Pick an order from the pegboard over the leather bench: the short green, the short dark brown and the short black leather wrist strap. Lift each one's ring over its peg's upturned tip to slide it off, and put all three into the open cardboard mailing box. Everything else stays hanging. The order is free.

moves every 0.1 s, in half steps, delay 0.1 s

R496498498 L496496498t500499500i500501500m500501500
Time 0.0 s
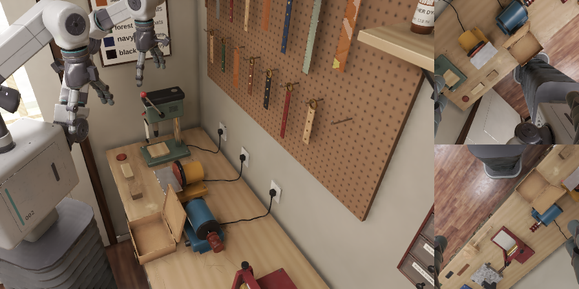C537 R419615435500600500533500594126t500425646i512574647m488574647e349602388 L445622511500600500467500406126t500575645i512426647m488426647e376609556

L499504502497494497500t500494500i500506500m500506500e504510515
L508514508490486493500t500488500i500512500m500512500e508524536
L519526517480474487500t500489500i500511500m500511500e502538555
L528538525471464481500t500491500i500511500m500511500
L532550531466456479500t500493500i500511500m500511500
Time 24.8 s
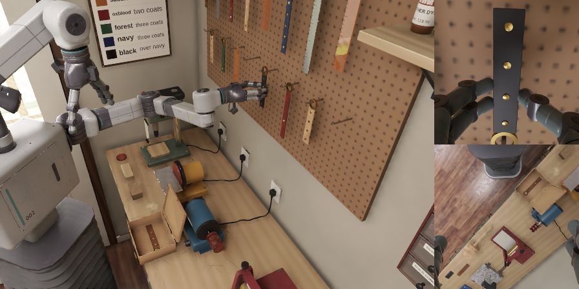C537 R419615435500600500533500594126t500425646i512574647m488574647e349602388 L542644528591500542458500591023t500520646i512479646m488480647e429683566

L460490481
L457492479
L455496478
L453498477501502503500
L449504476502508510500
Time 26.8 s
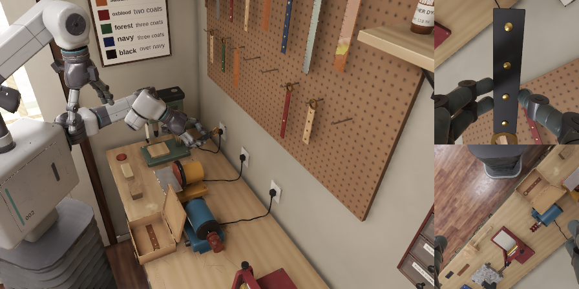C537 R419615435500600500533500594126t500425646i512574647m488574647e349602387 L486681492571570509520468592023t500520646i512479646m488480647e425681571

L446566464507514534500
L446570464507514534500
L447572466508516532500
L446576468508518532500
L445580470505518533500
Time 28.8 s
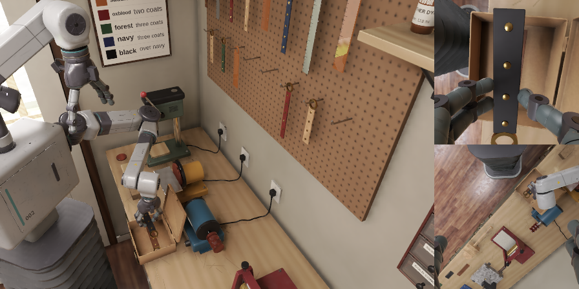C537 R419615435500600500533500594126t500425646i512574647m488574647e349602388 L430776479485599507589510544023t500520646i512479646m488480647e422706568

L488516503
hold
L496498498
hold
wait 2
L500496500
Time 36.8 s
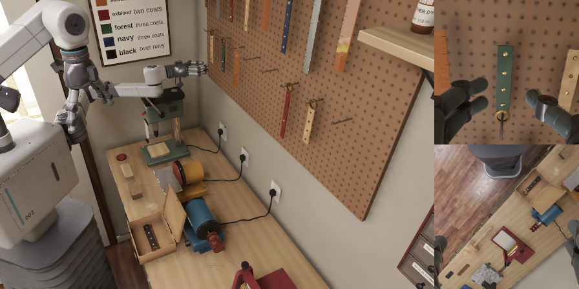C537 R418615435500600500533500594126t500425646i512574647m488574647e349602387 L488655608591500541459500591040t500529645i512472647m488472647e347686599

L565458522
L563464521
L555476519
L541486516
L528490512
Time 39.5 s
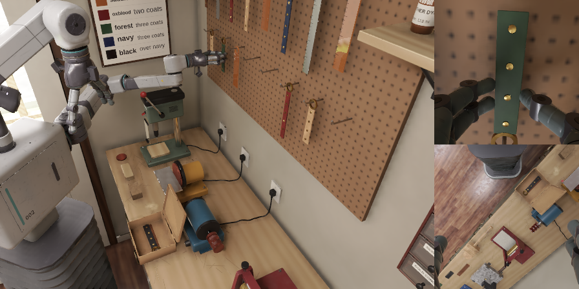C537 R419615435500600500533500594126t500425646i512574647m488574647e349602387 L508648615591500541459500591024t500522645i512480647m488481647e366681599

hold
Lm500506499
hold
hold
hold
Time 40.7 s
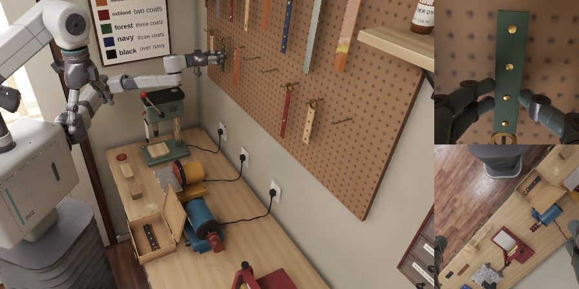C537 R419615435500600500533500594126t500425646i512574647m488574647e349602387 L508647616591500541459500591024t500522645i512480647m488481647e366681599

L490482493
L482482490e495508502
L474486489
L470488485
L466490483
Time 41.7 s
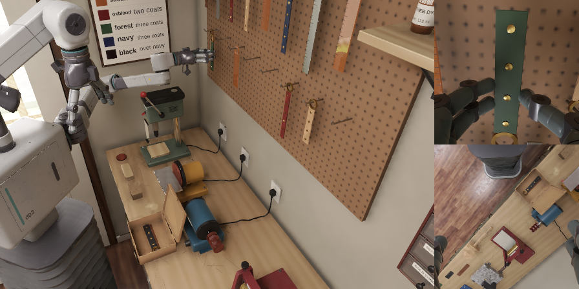C537 R419615435500600500533500594126t500425646i512574647m488574647e349602387 L493643609591500541459500591024t500522645i512480647m488481647e354683599

L453502462497500512500
L455506448492500523500e481488498
L460512432491502531500
L464518421494506534500
L469522417496508535500
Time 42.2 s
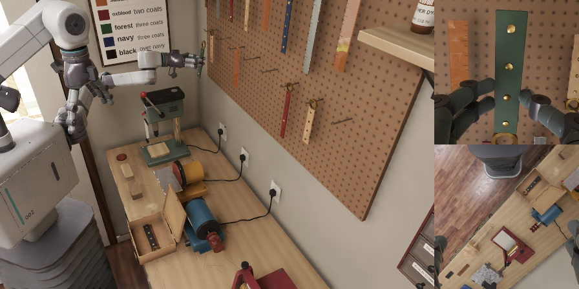C537 R419615435500600500533500594126t500425646i512574647m488574647e349602387 L482647593590522539461496592024t500522645i512480647m488481647e350679599

L473524416496508535500e530484502
L474526415495508537500e544490504
L476526415496510535500e549490502
L478530414496512535500e554494502
L478532414498512534500
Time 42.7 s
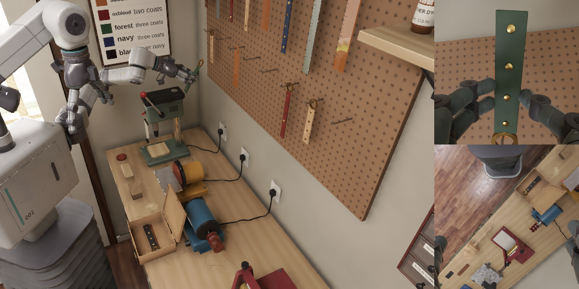C537 R419615435500600500533500594126t500425646i512574647m488574647e349603388 L475656570580552530472488595024t500522645i512480647m488481647e360675599

L479534412498514534500
L479536412498514534500
L478538414498514534500
L480542415499516532500
L480544415497518532500
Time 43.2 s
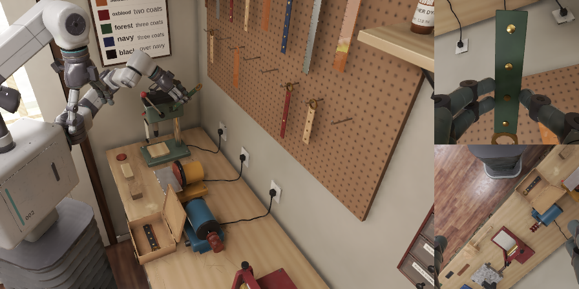C537 R419615435500600500533500594126t500425646i512574647m488574647e349603388 L469668546563575519491483598024t500522645i512480647m488481647e380675597

L479544417497518532500
L477548416497520532500
L477552416498520530500
L477554416498522530500
L479556419498524530500
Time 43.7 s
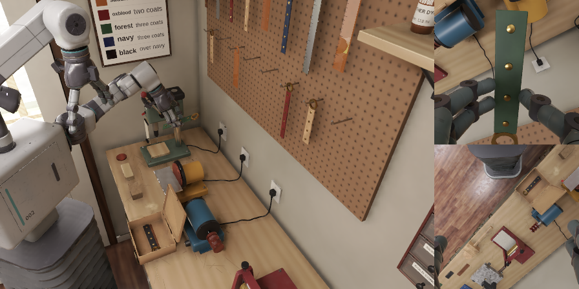C537 R419615435500600500533500594126t500425646i512574647m488574647e349603388 L464683523542591507514486598024t500522645i512480647m488481647e398677591

L476560420499524528500e543510475
L473564421497524527500e539510475
L472568423496526524500e538512477
L475572428499526523500e536518478
L474574430497526523500
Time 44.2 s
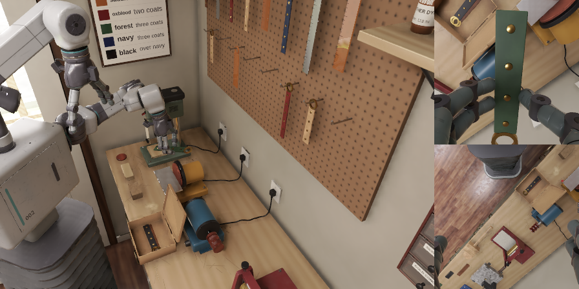C537 R419615435500600500533500594126t500425646i512574647m488574647e349602387 L457703502518598499539494592024t500522645i512480647m488481647e410681584

L472574433497526523500
L468580438498528521500
L470580443497528516500
L468584449498526514500
L465586454498526514500
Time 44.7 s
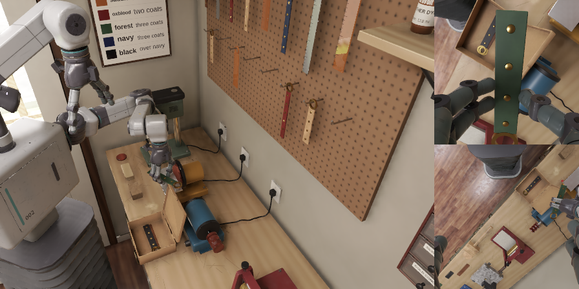C537 R419615435500600500533500594126t500425646i512574647m488574647e349602387 L449726486499600495562504579024t500522645i512480647m488481647e418689577

L463592460499528513500
L462594466500528511500
L463592475500526509500e508528486
L462594481501524507500
L462594488504524506500
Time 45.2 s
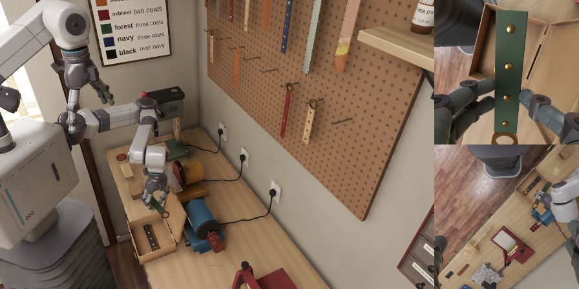C537 R419615435500600500533500594126t500425646i512574647m488574647e349603388 L440752478487599497579512561024t500522645i512480647m488481647e421698572

L459596495505524504500
L460592502506522502500
L463582506507520503500
L470562504506516502500
L481538505503510499500
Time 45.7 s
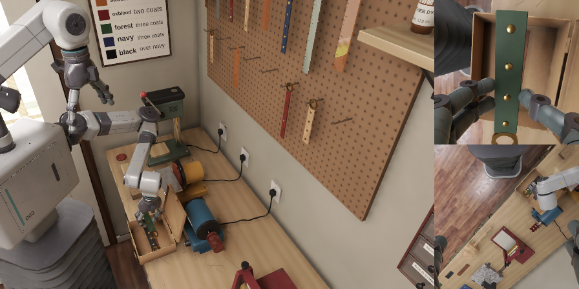C537 R419615435500600500533500594126t500425646i512574647m488574647e349603388 L430776478483598506589512545024t500522645i512480647m488481647e421708568

L490518502
L496502500500500500500
L496498498
hold
hold
hold
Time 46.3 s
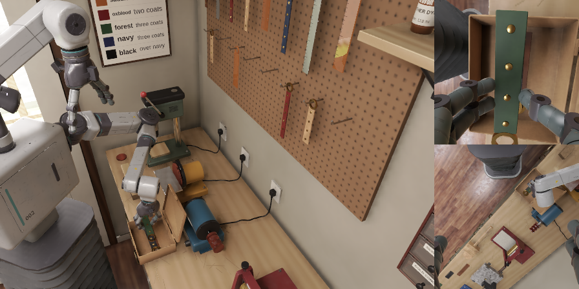C537 R419615435500600500533500594126t500425646i512574647m488574647e349603388 L429779479484598506589512543024t500522645i512480647m488481647e420709569

hold
L498498499
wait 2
L498496499
hold
L500504500501500498500
L502518501499500493500
L501538503497500488500
L501556507495500482500
L501564507494500480500
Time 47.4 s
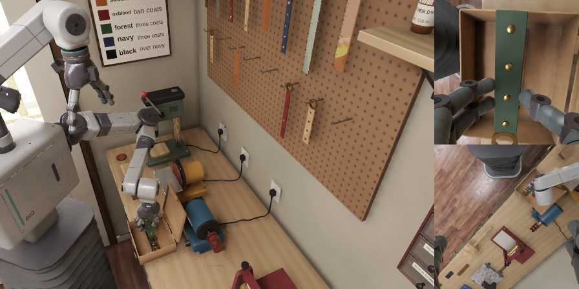C537 R419615435500600500533500594126t500425646i512574647m488574647e349603388 L430785480490599505590507543024t500522645i512480647m488481647e418711570

L500564504494500480500
L497554501496500485500
L496538498
L497520497499500497500t500497499i500502499m500503499
L498506499t500501500i500501500m500501500
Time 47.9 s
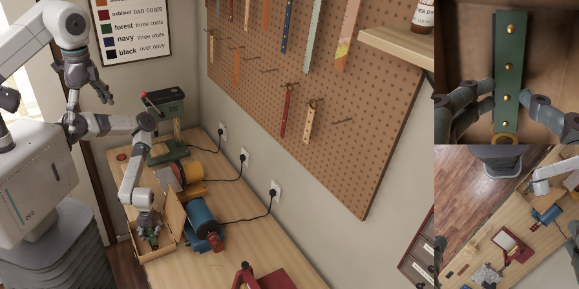C537 R419615435500600500533500594126t500425646i512574647m488574647e349603388 L431800480502600501590498543024t500522645i512480647m488481647e415716570

Li500499500m500499500
Lt500501500i500498500m500498500
Lt500502500i500497500m500497500
Lt500503500i500497500m500497500
Lt500504500i500495500m500494500
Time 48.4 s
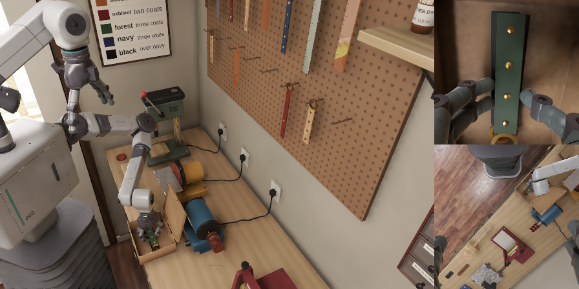C537 R419615435500600500533500594126t500425646i512574647m488574647e349603388 L431801481502600501590498543029t500524646i512478647m488478647e415716571

Lm500495499
Lm500497499
hold
hold
hold
L501480498502500505500t500501500i500499500m500499500
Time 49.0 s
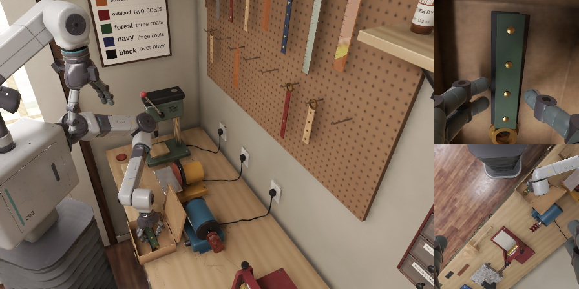C537 R419615435500600500533500594126t500425646i512574647m488574647e349603388 L431801480502600501590498543037t500528646i512473647m488473646e415716571

L503458497503500512500
L504434495506502520500t500501500i500499500m500499500
L506414492509502524500t500503500i500497500m500498500e531470485
L506400476507500518500t500508500i500492500m500492500e536472477
L504400460503500512500t500513500i500487500m500487500
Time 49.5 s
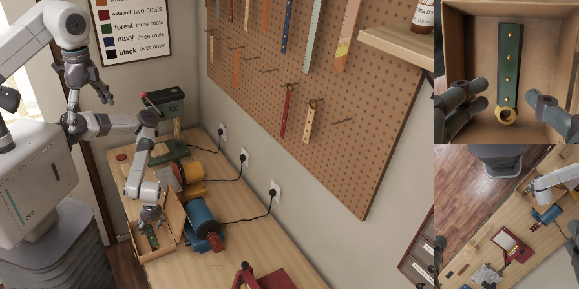C537 R419615435500600500533500594126t500425646i512574647m488574647e349602388 L432782478487599506590510543044t500531646i512470647m488470647e421710568

L502402451t500513500i500487500m500487500
L502406451
L502410451
L501416452
L501436463
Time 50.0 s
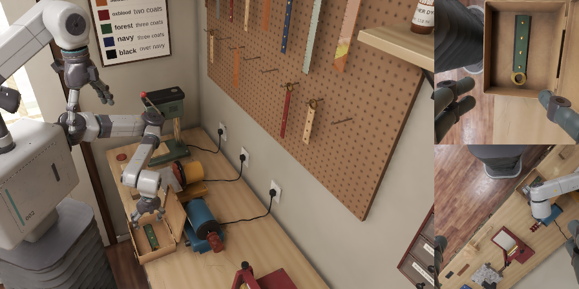C537 R419615435500600500533500594126t500425646i512574647m488574647e349603388 L433757465484598506590512543069t500544646i512457647m488458647e430707556

L500456476
L498478488
hold
hold
hold
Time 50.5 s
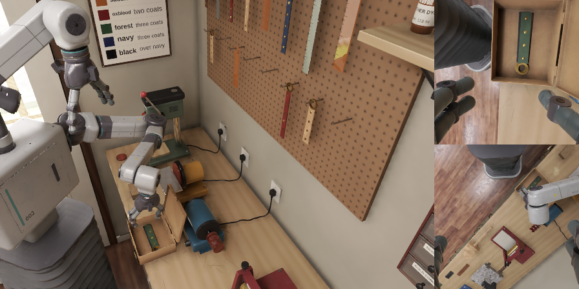C537 R419615435500600500533500594126t500425646i512574647m488574647e349603388 L434752462484598507590512543069t500544646i512457647m488458647e433705553

hold
hold
hold
hold
hold
hold
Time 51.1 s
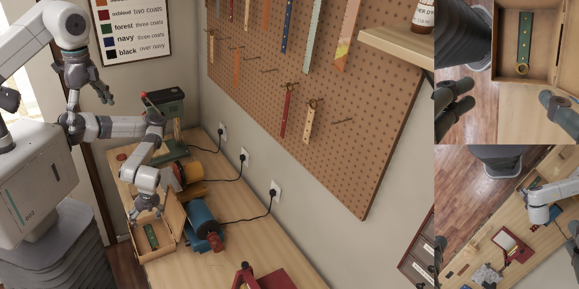C537 R419615435500600500533500594126t500425646i512574647m488574647e349603388 L434752462484598507590512543069t500544646i512457647m488458647e433705553

hold
hold
hold
hold
hold
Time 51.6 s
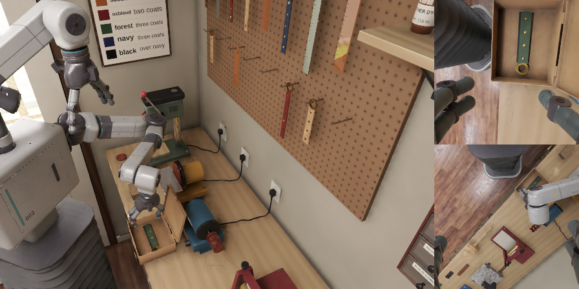C537 R419615435500600500533500594126t500425646i512574647m488574647e349603388 L434752462484598507590512543069t500544646i512457647m488458647e433705553

done
